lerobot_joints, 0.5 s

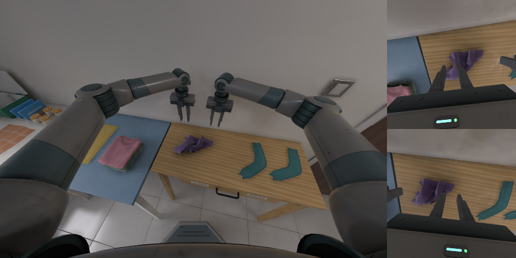R joints 78 27 -82 86 79 -89 73, 672 -129 974, 1 4 -100, -25 -97 -4, 35. L joints 83 15 -90 70 86 -85 42, 712 51 975, -1 -3 -100, -22 -98 4, 34. Torso joints 800. Base. Head 0 48. Camera 137 -1 1523, 67 0 -75, 0 -100 0
{"right_j1.pos": 77.8, "right_j2.pos": 27.2, "right_j3.pos": -82.5, "right_j4.pos": 86.0, "right_j5.pos": 79.5, "right_j6.pos": -88.9, "right_j7.pos": 72.5, "right_grip.pos": 27, "left_j1.pos": 82.9, "left_j2.pos": 14.7, "left_j3.pos": -89.8, "left_j4.pos": 69.6, "left_j5.pos": 85.5, "left_j6.pos": -84.6, "left_j7.pos": 42.5, "left_grip.pos": 26, "t1.pos": 800.0, "forward.pos": 0.0, "left.pos": 0.0, "turn_left.pos": 0.0, "pan.pos": -0.1, "tilt.pos": 48.0}

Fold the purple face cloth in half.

{"right_j1.pos": 77.5, "right_j2.pos": 27.2, "right_j3.pos": -82.5, "right_j4.pos": 85.8, "right_j5.pos": 79.3, "right_j6.pos": -88.7, "right_j7.pos": 72.4, "right_grip.pos": 27, "left_j1.pos": 82.8, "left_j2.pos": 14.7, "left_j3.pos": -90.1, "left_j4.pos": 69.6, "left_j5.pos": 85.5, "left_j6.pos": -84.2, "left_j7.pos": 42.5, "left_grip.pos": 26, "t1.pos": 750.2, "forward.pos": -0.2, "left.pos": -0.2, "turn_left.pos": 0.0, "pan.pos": -0.2, "tilt.pos": 48.0}
